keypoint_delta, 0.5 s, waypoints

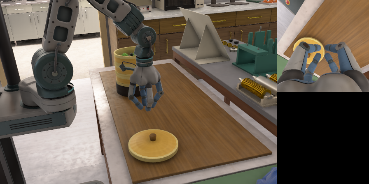R 5 461 890, 0 100 0, 97 0 23, 24, tips 0 -22 157, 22 0 158, 0 21 158, -21 0 157. Base. Camera 1306, -2 42 91, 100 5 0

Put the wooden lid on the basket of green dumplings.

R516548397496500499505500501t500500500i501500500m500501500r499500500 B500500500
